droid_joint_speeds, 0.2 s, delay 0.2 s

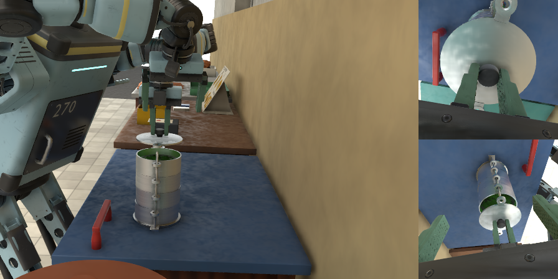R joints -30 141 65 96 137 -80 -71, 467 -155 362, -17 32 -93, -87 -49 0, 110. L joints 130 14 -95 111 104 -83 25, 373 -3 259, 1 0 -100, 94 34 1, 24. Torso joints 432. Base. Camera 826 -1054 540, -27 93 -25, 95 30 6

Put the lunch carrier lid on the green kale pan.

[0.00, 0.00, 0.00, 0.00, 0.00, 0.00, 0.00, 0.00, -0.06, 0.00, -0.06, 0.04, -0.09, 0.05, 0.03, 1.00, 0.000, 0.000, 0.000, 0.00]
